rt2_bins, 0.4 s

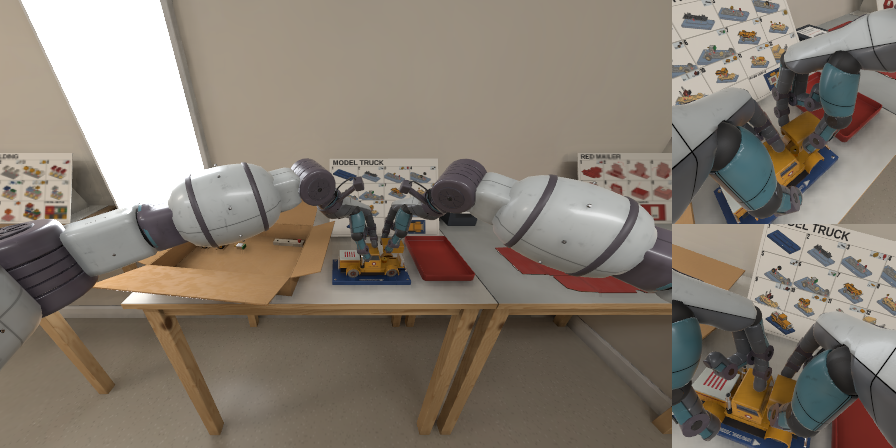R 827 -146 118, 1 34 -94, 100 0 1, 21, tips 21 29 153, 23 87 154, 9 55 79. L 798 -93 114, -24 -37 -90, -92 39 8, 33, tips 21 -21 153, 21 -95 155, 9 -54 93. Base. Head 0 28. Camera 265 0 469, 88 0 -47, 0 -100 0

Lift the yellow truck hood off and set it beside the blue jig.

0 88 87 137 128 128 128 242 128 128 128 128 128 128 128 128 128 128 128 128 128 128 128 178 128 128 128 128 128 128 128 128 128 128 128 128 128 128
